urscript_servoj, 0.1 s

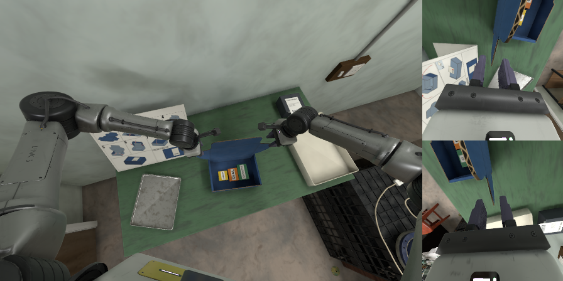R joints 80 38 -110 90 93 -57 -61, 520 -182 234, -8 21 -97, 94 35 -1, 28. L joints 71 40 -105 116 61 -60 14, 411 112 233, 7 -21 -97, -94 -35 1, 28. Torso joints 540. Base. Head 13 69. Camera 215 13 883, 35 8 -93, 23 -97 0
servoj([1.3882, 0.6593, -1.9221, 1.5744, 1.6304, -0.9978, -1.0566]) # right
rq_move(178) # right
servoj([1.2351, 0.6929, -1.8295, 2.0231, 1.0659, -1.0536, 0.2357]) # left
rq_move(180) # left
set_torso([0.540])
set_base([0.000, 0.000, 0.0000])
set_head([0.2301, 1.2004])

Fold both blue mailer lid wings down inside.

servoj([1.3330, 0.6228, -1.9279, 1.5229, 1.6101, -0.9649, -1.0623]) # right
rq_move(189) # right
servoj([1.1957, 0.6546, -1.8556, 1.9521, 1.0386, -1.0062, 0.2289]) # left
rq_move(191) # left
set_base([0.000, 0.000, -0.0003])
